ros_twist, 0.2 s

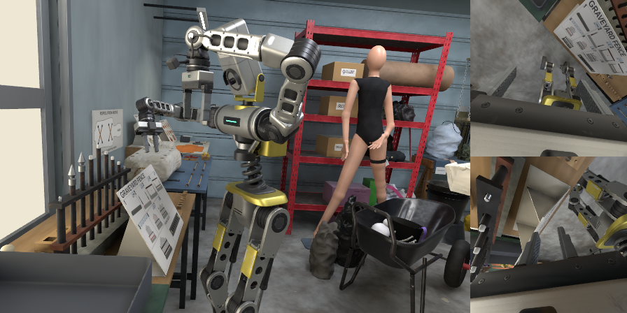R 333 -278 327, -4 44 -90, -99 -14 -3, 32. L 358 188 505, 0 0 -100, 0 -100 0, 110. Base. Camera 733 966 541, -55 -82 -17, -83 55 7

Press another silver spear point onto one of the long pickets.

right_twist: {linear: {x: -0.144, y: -0.135, z: -0.120}, angular: {x: -0.11, y: 0.01, z: 0.34}}
right_gripper: {position: 0.032}
left_twist: {linear: {x: 0.000, y: 0.000, z: 0.000}, angular: {x: 0.00, y: 0.00, z: 0.00}}
left_gripper: {position: 0.110}
cmd_vel: {linear: {x: 0.000, y: 0.000}, angular: {z: 0.00}}
